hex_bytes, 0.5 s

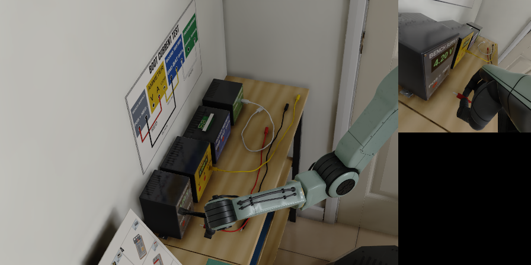R -77 1347 973, -24 97 -1, 31 9 95, 0, tips 24 43 129, 25 66 131, 8 54 76, -13 52 67. Base. Camera 1389, -6 70 72, 100 8 0

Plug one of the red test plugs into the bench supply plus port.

91F7ED86A7F271D88DFFA8008008008027F67F0800800800800800800800800800
